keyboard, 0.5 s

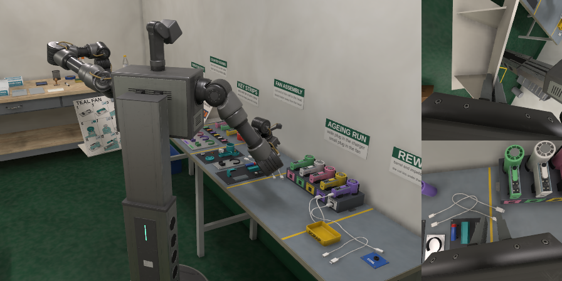R 333 830 1843, 42 86 29, 58 -1 -81, 21. L -540 585 2013, 28 87 -41, 48 -50 -72, 3. Base. Camera 1782, 0 38 92, 100 1 0

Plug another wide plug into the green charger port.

R> d16 f30 w8 i12 e42 j9 L> x2
